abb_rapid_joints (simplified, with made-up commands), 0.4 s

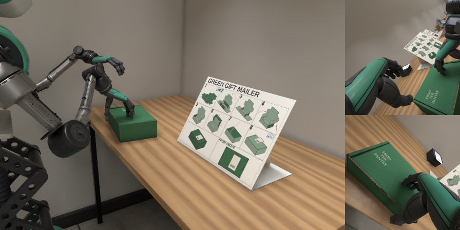R joints 39 15 -49 114 8 -98 47, 467 -2 871, -2 -1 -100, 100 8 -2, 85, tips 15 -2 124, 21 95 125, 4 102 124, -13 97 122, -27 98 106. L joints 23 31 5 114 80 -68 -35, 522 177 1008, 35 -45 -82, -50 65 -57, 58, tips 15 -11 125, 21 -84 126, 4 -83 126, -12 -84 122, -28 -85 109. Torso joints 240. Base. Camera 87 -1094 1265, 49 81 -32, 86 -51 1
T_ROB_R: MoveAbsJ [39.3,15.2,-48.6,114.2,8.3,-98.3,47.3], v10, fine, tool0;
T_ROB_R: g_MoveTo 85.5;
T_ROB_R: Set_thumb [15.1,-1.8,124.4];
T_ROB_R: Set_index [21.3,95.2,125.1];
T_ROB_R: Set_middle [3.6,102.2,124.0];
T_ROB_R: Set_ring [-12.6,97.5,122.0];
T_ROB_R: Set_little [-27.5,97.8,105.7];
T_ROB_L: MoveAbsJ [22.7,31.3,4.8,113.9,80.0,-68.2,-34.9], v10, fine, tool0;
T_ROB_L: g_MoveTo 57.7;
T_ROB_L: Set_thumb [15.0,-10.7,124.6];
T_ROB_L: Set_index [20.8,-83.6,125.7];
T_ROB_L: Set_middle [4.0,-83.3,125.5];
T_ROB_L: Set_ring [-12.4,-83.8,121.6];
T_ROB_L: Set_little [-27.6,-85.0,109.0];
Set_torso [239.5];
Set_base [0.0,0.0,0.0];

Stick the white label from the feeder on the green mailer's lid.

T_ROB_R: MoveAbsJ [41.5,14.6,-46.4,115.4,10.9,-102.0,45.5], v60, fine, tool0;
T_ROB_R: g_MoveTo 69.1;
T_ROB_R: Set_thumb [15.2,6.0,124.3];
T_ROB_R: Set_index [21.3,85.6,125.1];
T_ROB_R: Set_middle [4.2,92.3,125.1];
T_ROB_R: Set_ring [-12.6,91.2,121.9];
T_ROB_R: Set_little [-27.6,92.1,108.5];
T_ROB_L: MoveAbsJ [22.8,31.3,4.7,113.9,80.0,-68.2,-34.9], v10, fine, tool0;
T_ROB_L: g_MoveTo 54.0;
T_ROB_L: Set_thumb [15.2,-11.6,124.5];
T_ROB_L: Set_index [20.8,-81.9,125.7];
T_ROB_L: Set_middle [4.0,-82.1,125.5];
T_ROB_L: Set_ring [-12.5,-83.5,121.6];
T_ROB_L: Set_little [-27.7,-85.0,109.0];
Set_base [0.0,-0.2,0.0];
